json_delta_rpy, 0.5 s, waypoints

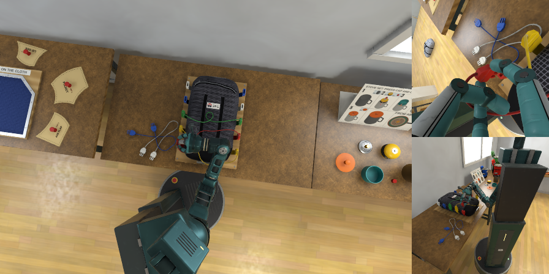R 95 376 228, -69 33 -64, 61 -22 -76, 36, tips 0 29 106, 22 13 157, -21 12 157. Base. Camera 205 205 1524, 2 12 -99, 96 -28 -1

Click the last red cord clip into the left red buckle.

{"arm": {"position": {"x": -4.4, "y": -1.8, "z": -19.7}, "rotation": {"roll": -2.2, "pitch": 1.2, "yaw": -0.5}, "grip": 0.14, "thumb": {"thumb_x": 0.0, "thumb_y": 0.0, "thumb_z": -0.1}, "index": {"index_x": -18.9, "index_y": -10.6, "index_z": -7.8}, "middle": {"middle_x": 19.1, "middle_y": -10.5, "middle_z": -8.1}}, "base": {"forward": -0.1, "left": 0.0, "turn_left": 0.0}}
